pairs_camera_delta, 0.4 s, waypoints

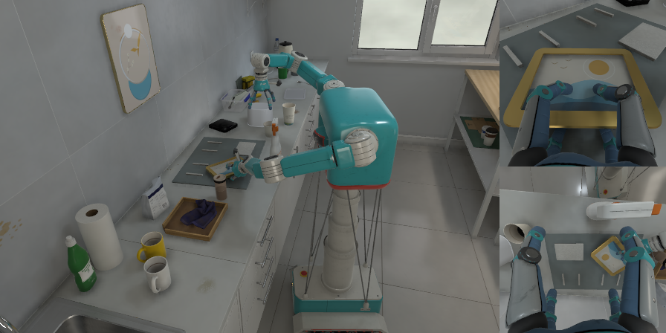R 62 -317 1800, 5 85 53, -84 32 -43, 126, tips 0 -73 123, 73 0 123, 0 72 123, -73 0 123. L -82 21 1813, -41 13 90, 35 -89 29, 42, tips 0 29 123, 28 0 123, 0 -26 123, -27 0 123. Base. Camera 1852, -5 -85 -53

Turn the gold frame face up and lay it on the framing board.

R: position x=+0 y=+0 z=+0 thumb thumb_x=+0 thumb_y=+1 thumb_z=+1 index index_x=+0 index_y=+0 index_z=+1 middle middle_x=+0 middle_y=+0 middle_z=+0 ring ring_x=+0 ring_y=+0 ring_z=+0 | L: position x=+9 y=+7 z=-13 rotation rx=-0.1 ry=+0.0 rz=-0.1 grip=+1 thumb thumb_x=+0 thumb_y=+0 thumb_z=+0 index index_x=+1 index_y=+0 index_z=+0 middle middle_x=+0 middle_y=-1 middle_z=+0 ring ring_x=+0 ring_y=+0 ring_z=-1 | base forward=+0 left=+0 turn_left=+0.0
